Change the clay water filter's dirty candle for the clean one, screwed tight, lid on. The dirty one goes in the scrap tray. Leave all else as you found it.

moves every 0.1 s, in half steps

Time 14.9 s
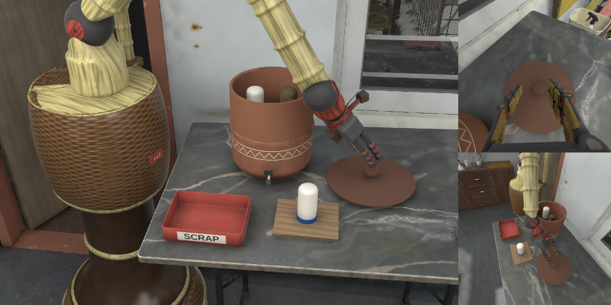C534 R585697541552580529548501412062e489562547

R457404518491514520500
R456400524491516523500
R453400526491516523500
R453398523491516523500
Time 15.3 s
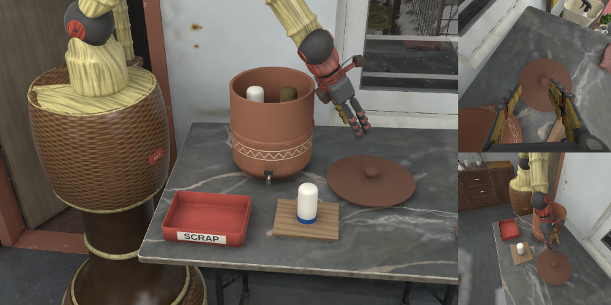C534 R576677546543589518538501407064e479542557

R453398523492516524500
R453398523492516524500
R451402524492516524500
R443414530492514524500
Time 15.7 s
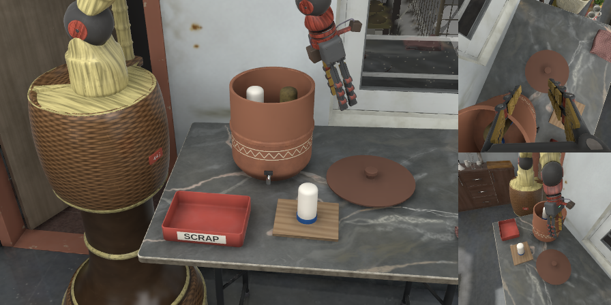C534 R567657551530595509526501403064e467528566

R438426533492514524500
R427448538493514526500
R421464544493512526500
R415486546495510525500
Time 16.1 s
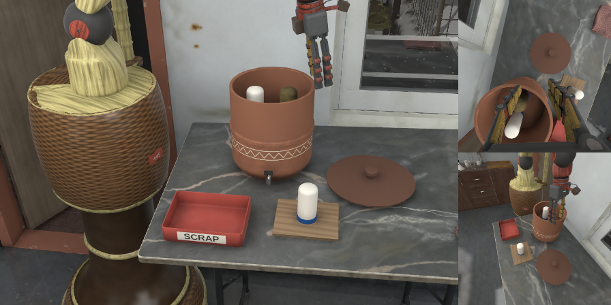C534 R553648559514599502517500401064e458521574

R419498544495510522500
R427508538499508520500
R440510532499506517500
R458510523499504513500
